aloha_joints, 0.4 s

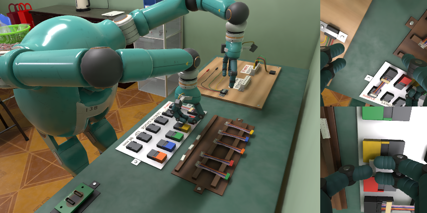R joints 127 20 -92 80 102 -76 -104, 459 120 25, 2 -1 -100, -99 -16 -1, 1, tips 0 -10 128, 12 8 130, -12 8 130. L joints 124 87 -91 99 -74 86 -21, 519 328 128, 0 -1 -100, 53 -85 1, 79, tips 0 49 145, 12 -48 146, -12 -48 146. Torso joints 380. Base. Camera 804 -480 532, -52 67 -54, 81 59 -4
[2.167, 1.511, -1.593, 1.723, -1.284, 1.506, -0.364, 0.63, 0.000, 0.049, 0.145, 0.012, -0.048, 0.146, -0.012, -0.048, 0.146, 2.217, 0.350, -1.598, 1.398, 1.777, -1.330, -1.816, 0.01, 0.000, -0.010, 0.128, 0.012, 0.008, 0.130, -0.012, 0.008, 0.130, 0.380, 0.000, 0.000, 0.000]

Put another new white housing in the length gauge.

[2.165, 1.509, -1.594, 1.722, -1.285, 1.504, -0.364, 0.63, 0.000, 0.049, 0.145, 0.012, -0.048, 0.146, -0.012, -0.048, 0.146, 2.251, 0.422, -1.607, 1.784, 1.725, -1.262, -1.440, 0.00, 0.000, -0.008, 0.127, 0.012, 0.007, 0.130, -0.012, 0.007, 0.129, 0.381, 0.000, 0.000, 0.000]
